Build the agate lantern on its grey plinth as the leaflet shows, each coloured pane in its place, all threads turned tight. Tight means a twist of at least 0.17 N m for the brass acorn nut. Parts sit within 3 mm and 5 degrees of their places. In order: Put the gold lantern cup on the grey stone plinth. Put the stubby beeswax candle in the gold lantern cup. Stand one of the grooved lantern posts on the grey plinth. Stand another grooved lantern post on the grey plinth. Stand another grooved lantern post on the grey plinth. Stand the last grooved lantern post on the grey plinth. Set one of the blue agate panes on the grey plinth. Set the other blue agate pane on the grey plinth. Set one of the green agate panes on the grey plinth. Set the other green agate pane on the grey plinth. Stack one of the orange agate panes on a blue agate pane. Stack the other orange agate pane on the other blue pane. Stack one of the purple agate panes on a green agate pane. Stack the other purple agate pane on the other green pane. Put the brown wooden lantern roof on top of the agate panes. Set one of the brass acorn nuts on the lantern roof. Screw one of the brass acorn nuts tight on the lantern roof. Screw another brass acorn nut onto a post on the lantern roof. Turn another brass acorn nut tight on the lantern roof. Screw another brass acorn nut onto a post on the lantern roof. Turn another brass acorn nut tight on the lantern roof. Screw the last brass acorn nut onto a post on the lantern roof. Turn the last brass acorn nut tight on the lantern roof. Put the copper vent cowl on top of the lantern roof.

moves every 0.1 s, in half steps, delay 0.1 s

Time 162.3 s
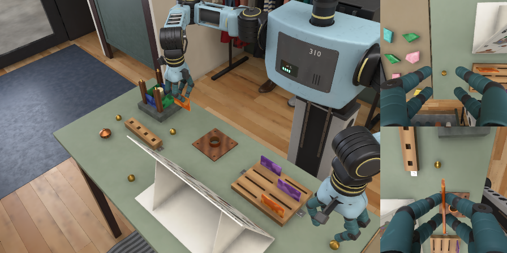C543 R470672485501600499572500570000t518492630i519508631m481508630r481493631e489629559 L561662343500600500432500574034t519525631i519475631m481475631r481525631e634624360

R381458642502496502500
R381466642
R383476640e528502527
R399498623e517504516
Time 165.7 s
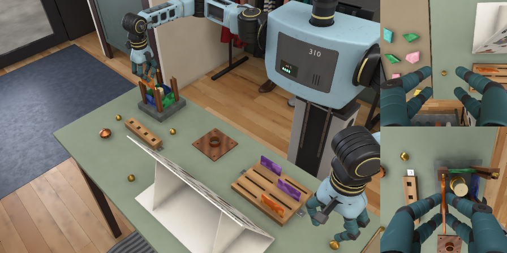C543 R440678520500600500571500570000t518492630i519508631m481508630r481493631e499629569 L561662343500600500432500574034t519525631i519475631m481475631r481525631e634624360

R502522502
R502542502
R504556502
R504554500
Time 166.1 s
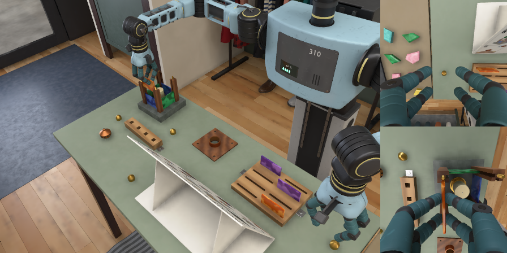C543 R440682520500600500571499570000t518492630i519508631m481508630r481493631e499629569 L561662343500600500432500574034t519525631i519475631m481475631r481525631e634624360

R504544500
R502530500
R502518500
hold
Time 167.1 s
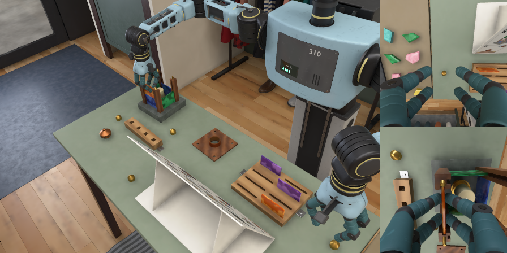C543 R440690520500600500571500570000t518492630i519508631m481509631r481493631e499629569 L561662343500600500432500574034t519525631i519475631m481475631r481525631e634624360

Rt500496500i500504500m500504500r500496500
hold
Ri500503500m500502500r500496500
Rt500499500
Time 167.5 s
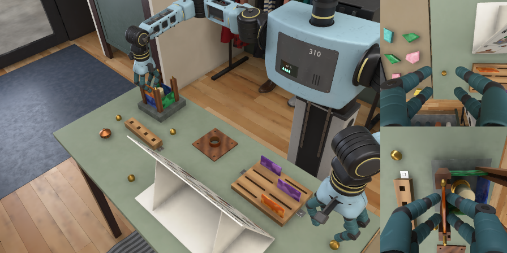C543 R440690520500600500571500570008t518488630i519512631m481513631r481489631e499629569 L561662343500600500432500574034t519525631i519475631m481475631r481525631e634624360

R504496502t500497500i500503500m500502500r500496500
R504480502
R504462498t500498501
R511440487
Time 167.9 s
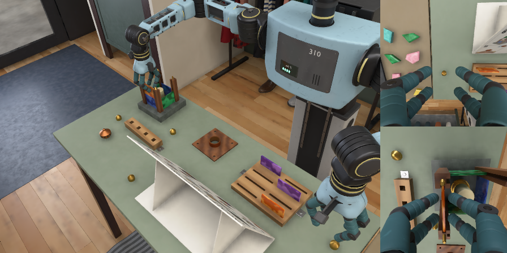C543 R440689521500600500571500570013t518485630i519515631m481514631r481485631e499629569 L561662343500600500432500574034t519525631i519475631m481475631r481525631e634624360

R525426470
R552430434
R579446403500502500500
R599468376
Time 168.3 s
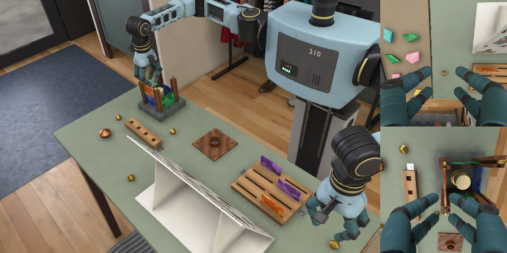C543 R446677512499600500571500570014t518485631i519515631m481515631r481484631e498629568 L561662343500600500432500574034t519525631i519475631m481475631r481525631e634624360

R608486365
R613500357
R615508356498502498500
R617516356e427508413 Le498500502
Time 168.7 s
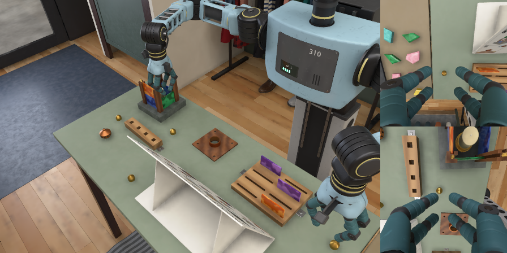C543 R461676493499600501572500569014t518485631i519515631m481515631r481484631e493629563 L561662343500600500432500574034t519525631i519475631m481475631r481525631e633624360

R619520358
R617524358
R617526358
R617530358498502498500
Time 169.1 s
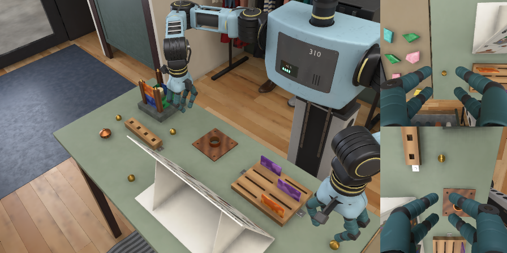C543 R479679470499600501573500569014t518485631i519515631m481515631r481484631e481631548 L561662343500600500432500574034t519525631i519475631m481475631r481525631e634624360

R617532358
R617534358
R617536358e492520319
R617536358e510520322
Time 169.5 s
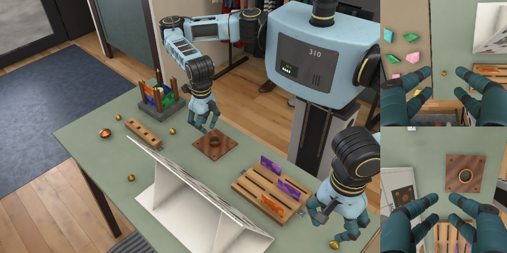C543 R497684447500600501573499568014t518485631i519515631m481515631r481484631e473634522 L561662343500600500432500574034t519525631i519475631m481475631r481525631e634624360

R617538358e530520324
R617540360496502500500e549522328
R615540360e567520335
R615542360
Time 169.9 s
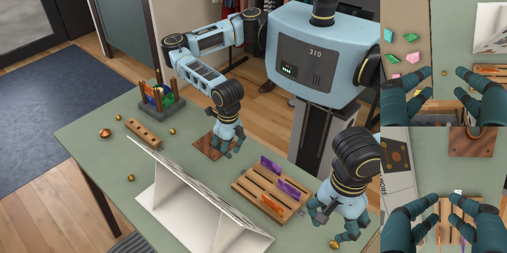C543 R515690424500600502573499568014t518485631i519515631m481515631r481484631e476637493 L561662343500600500432500574034t519525631i519475631m481475631r481525631e634624360

R615542362
R610542367496502500500
R601540379
R581532405
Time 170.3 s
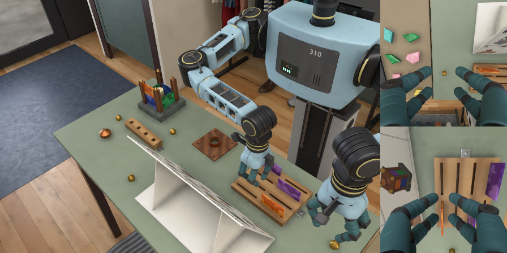C543 R532697401500600502574499567014t518485631i519515631m481515631r481484631e491640468 L561662342500600500432500574034t519525631i519475631m481475631r481525631e634624360

R558522433
R533512463
hold
R507502495
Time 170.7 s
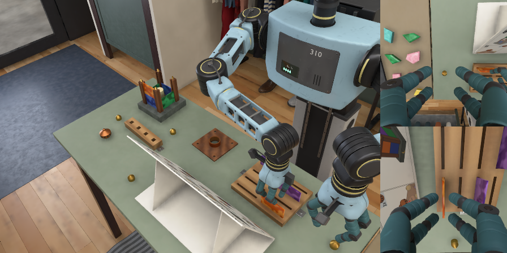C543 R542700390500600501574499567014t518485631i519515631m481515631r481484631e504641457 L561662343500600500432500574034t519525631i519475631m481475631r481525631e634624360

hold
hold
hold
hold
hold
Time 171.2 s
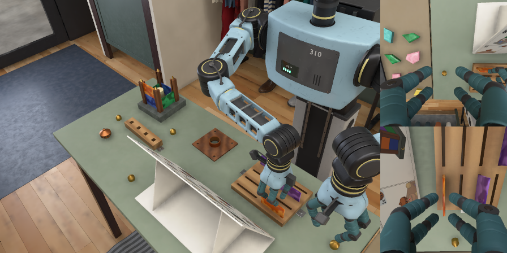C543 R542701389500600500574500567014t518485631i519515631m481515631r481484631e505641457 L561662343500600500432500574034t519525631i519475631m481475631r481525631e634624360

R497500506
hold
hold
hold
hold
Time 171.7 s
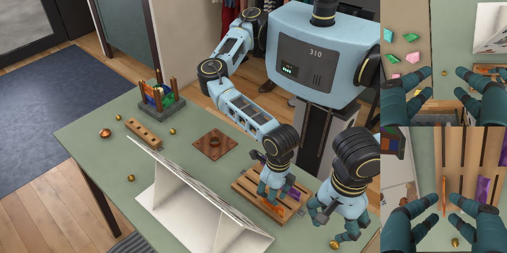C543 R542701390500600500574500567014t518485631i519515631m481515631r481484631e505641457 L561662343500600500432500574034t519525631i519475631m481475631r481525631e634624360

R500510504
R500522504
R500536504
R502544504
R502542504
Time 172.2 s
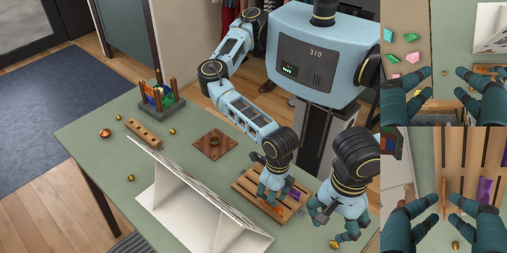C543 R542704390500600500574500567014t518485631i519515631m481515631r481484631e505643457 L561662343500600500432500574034t519525631i519475631m481475631r481525631e634624360

R500532504t500506500i500495500m500496500r500505500
R500520502
R500512504t500506500m500496500r500505500
Rt500506500i500495500m500496500r500506500
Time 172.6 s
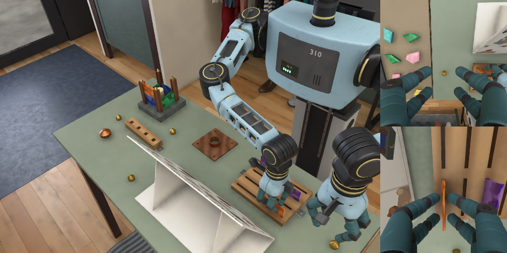C543 R542710390500600500574500567008t518489631i519513631m481513631r481487631e506645457 L561662343500600500432500574034t519525631i519475631m481475631r481525631e634624360

R500504504t500506500i500495500m500496500r500505500
Rt500501499i500499500m500496500r500506500
Rt500504498i500495498m500495498r500505498
Rt500511494i500485492m500486493r500514493
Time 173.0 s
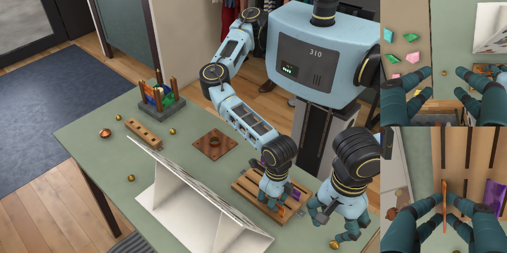C543 R542710390500600500574500567002t518492632i519511632m481510631r481492632e506646457 L561662343500600500432500574034t519525631i519475631m481475631r481525631e634624360

Rt500517491i500476486m500477487r500522486
Rt500517491i500475486m500476486r500523486
Ri500475486
hold
R500492502
R500484502
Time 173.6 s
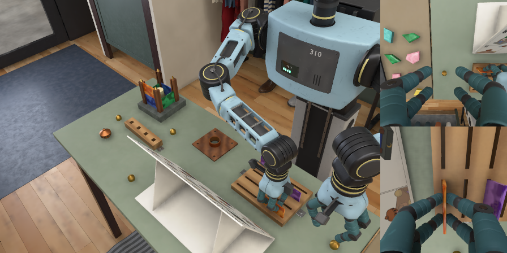C543 R542711390500600500574500567000t518494631i519509631m481509630r481494631e506646457 L561662343500600500432500574034t519525631i519475631m481475631r481525631e634624360

R502466502
R499452506
R495446512
R488444525
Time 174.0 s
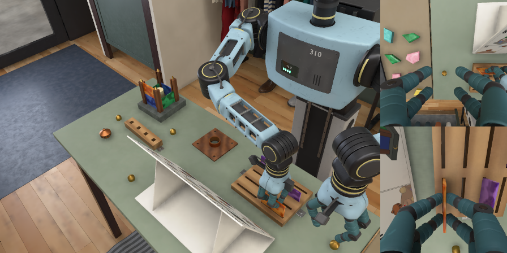C543 R542704390500600500574500567000t518494631i519509631m481509630r481494631e505643458 L561662343500600500432500574034t519525631i519475631m481475631r481525631e634624360

R469442555
R450436588
R431434620500498500500
R419434641
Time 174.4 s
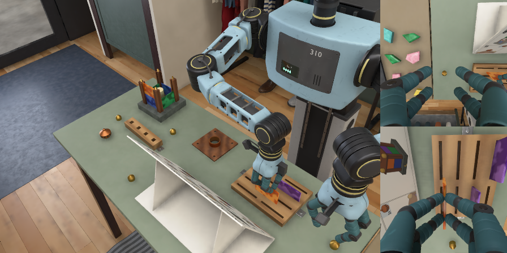C543 R537696399500600499574501567000t518494631i519509631m481509630r481494631e497640462 L561662342500600500432500574034t519525631i519475631m481475631r481525631e634624360

R414440653
R412444659504498498500
R411448661
R411452661504498500500
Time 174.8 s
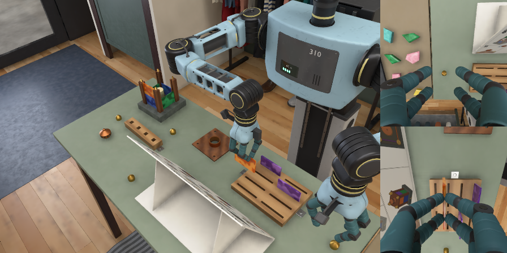C543 R523686422500600498573501568000t518494631i519509631m481509630r481494631e480636483 L561662343500600500432500574034t519525631i519475631m481475631r481525631e634624360

R409456663504498500500
R409458663
R409462663504498500500
R409464663504498500500
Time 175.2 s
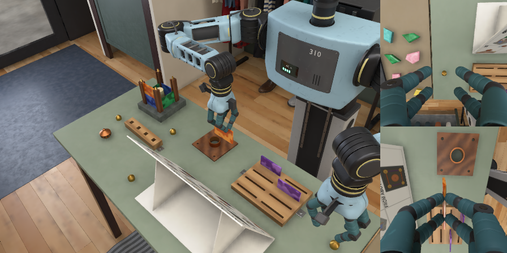C543 R508679448500600498573501569000t518494631i519509631m481509630r481494631e472633512 L561662343500600500432500574034t519525631i519475631m481475631r481525631e634624360

R411466663
R411466663504498500500
R411468663
R409468665504498500500
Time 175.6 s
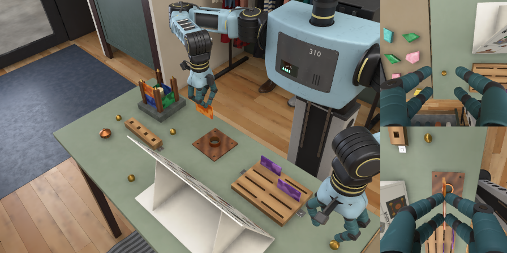C543 R491673476500600499572501569000t518494631i519509631m481509630r481494631e484630552 L561662343500600500432500574034t519525631i519475631m481475631r481525631e634624360

R409472665e625488634
R409474665502498500500e623498607
R411476665502496500500
R409480665
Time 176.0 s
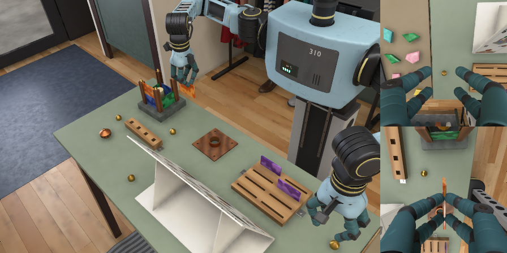C543 R476669502501600499571500570000t518494631i519509631m481509630r481494631e504629572 L561662343500600500432500574034t519525631i519475631m481475631r481525631e634624360

R409486665
R411492663e564502530
R423504646
R437516621504498502500
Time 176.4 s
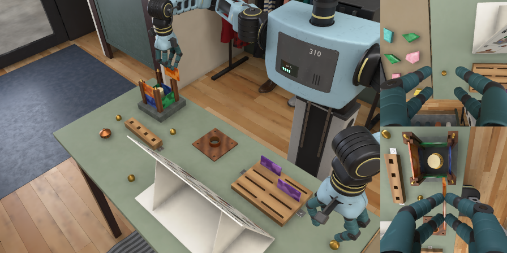C543 R461667527501600499570500571000t518494631i519509631m481509630r481494631e516629578 L561662343500600500432500574034t519525631i519475631m481475631r481525631e634624360

R459528581t500515493m500476486
R478536546
R492528521502500502500
hold
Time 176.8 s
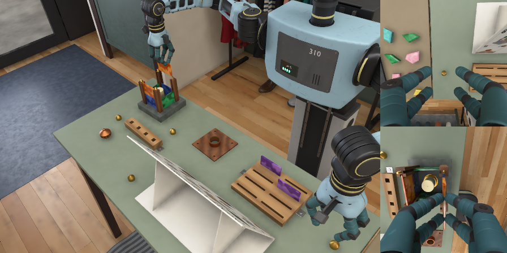C543 R456672537501600500570499572000t518494631i519509631m481509630r481494631e518628579 L561662343500600500432500574034t519525631i519475631m481475631r481525631e633624360

hold
hold
R502500500
hold
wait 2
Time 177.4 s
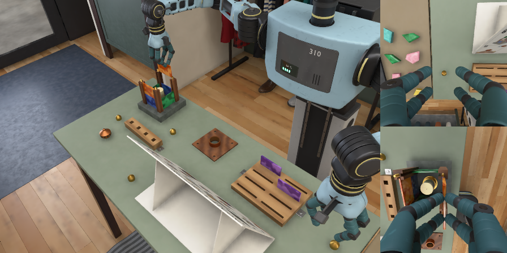C543 R456673537500600500570500571000t518494631i519509631m481509630r481494631e519628579 L561662343500600500432500574034t519525631i519475631m481475631r481525631e633624360

hold
R504498498
hold
hold
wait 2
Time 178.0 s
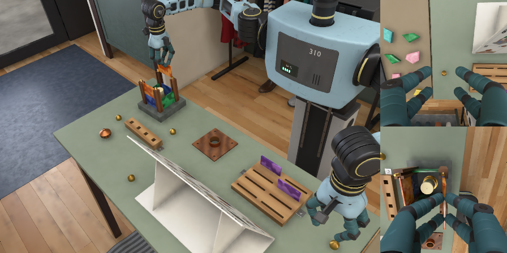C543 R456673537500600500570500571000t518494631i519509631m481509630r481494631e519628579 L561662343500600500432500574034t519525631i519475631m481475631r481525631e633624360

R502500500
R502506500
R504510500500498500500
R504512500
R504512500
R502512500
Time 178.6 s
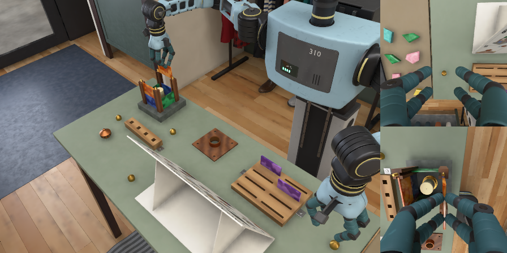C543 R456675537501600500570500572000t518494631i519509631m481509630r481494631e519628579 L561662343500600500432500574034t519525631i519475631m481475631r481525631e633624360

R502512500
R502512500
R502510500
R502508500
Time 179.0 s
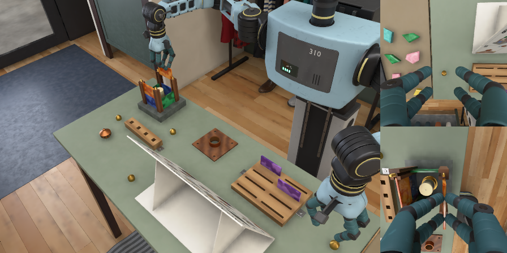C543 R456677537500600500569500572000t518494631i519509631m481509630r481494631e519628579 L561662343500600500432500574034t519525631i519475631m481475631r481525631e633624360

hold
hold
hold
hold
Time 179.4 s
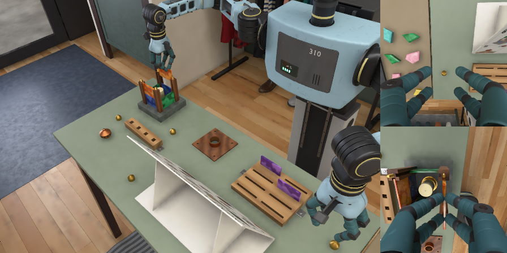C543 R456678537501600500569500572000t518494631i519509631m481509630r481494631e519628579 L561662343500600500432500574034t519525631i519475631m481475631r481525631e633624360

R504508500
R504522500e502510502
R504542500e500508500
R502556500
R502556500
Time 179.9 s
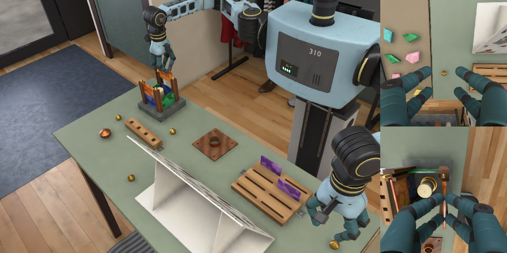C543 R456683537501600500569499572000t518494631i519509631m481509630r481494631e519629580 L561662343500600500432500574034t519525631i519475631m481475631r481525631e633624360

R502544500
R504528500
R504516500
hold
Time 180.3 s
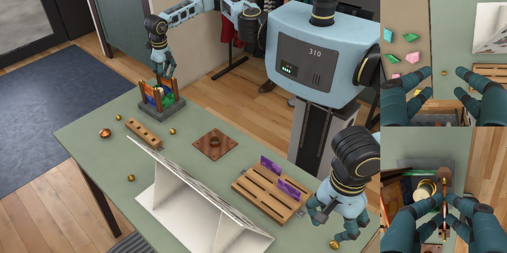C543 R456688537500600500569500572000t518494631i519509631m481509630r481494630e519629580 L561662343500600500432500574034t519525631i519475631m481475631r481525631e633624360

R502514500
Rt500516491i500476486m500477487r500523486
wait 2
Rt500508496i500487494m500488494r500512494
R502510502t500500501i500500501m500499500r500500501
Rt500498500i500502500m500502500r500498500
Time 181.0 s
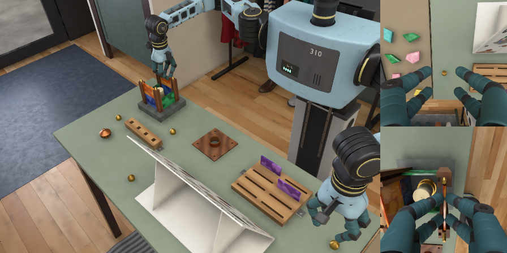C543 R456689537500600500569500572000t518494630i519509631m481509630r481494630e519629579 L561662343500600500432500574034t519525631i519475631m481475631r481525631e633624360

Rt500496500i500504500m500504500r500496500
Rt500493499i500505499m500506500r500494499
Rt500492500i500505500m500506500r500494500
Rt500495500i500502500m500502500
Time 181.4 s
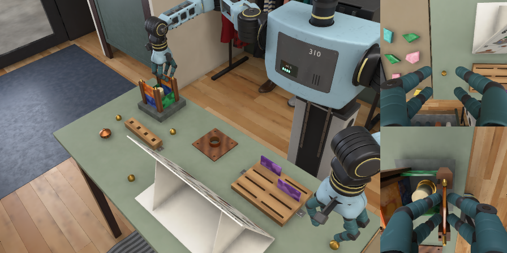C543 R456690537501600500569499572009t518488630i519514631m481514630r481489630e519629579 L561662343500600500432500574034t519525631i519475631m481475631r481525631e633624360

Rt500499501
R502496500t500500501r500498500
R502484500
R504466498t500499500m500500501
